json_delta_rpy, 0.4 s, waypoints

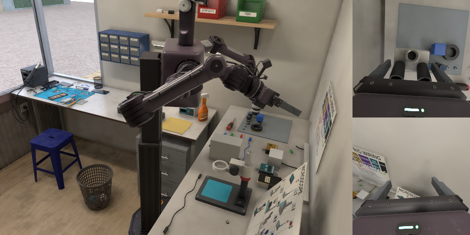R 400 -440 527, 90 -6 -42, 2 -98 20, 110. L 574 531 140, 30 -14 -94, -41 -91 0, 110. Base. Camera 44 -1273 904, -2 89 -46, 100 3 3

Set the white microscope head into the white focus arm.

{"right": {"position": {"x": -0.8, "y": 0.0, "z": 0.3}, "rotation": {"roll": 0.0, "pitch": -0.1, "yaw": 0.0}}, "left": {"position": {"x": 7.7, "y": -4.1, "z": -28.0}, "rotation": {"roll": 0.0, "pitch": -0.2, "yaw": 0.1}}}
